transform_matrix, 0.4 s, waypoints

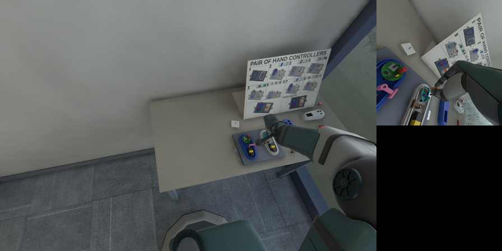R 401 514 81, 32 -1 -95, 21 98 6, 0, tips 16 37 124, 16 58 125, 7 44 68. Base. Head 77 60. Camera -46 238 764, 11 48 -87, 98 -22 0
matrix: -0.924 0.210 0.321 0.401 0.218 0.976 -0.010 0.514 -0.315 0.061 -0.947 0.081; gripper: 0.000; thumb: 0.016 0.037 0.124; index: 0.016 0.058 0.125; middle: 0.007 0.044 0.068
base: 0.000 0.000 0.000
head: 1.349 1.051

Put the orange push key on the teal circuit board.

matrix: -0.923 0.209 0.323 0.400 0.220 0.975 -0.002 0.513 -0.315 0.069 -0.947 0.059; thumb: 0.016 0.041 0.123; index: 0.017 0.054 0.124
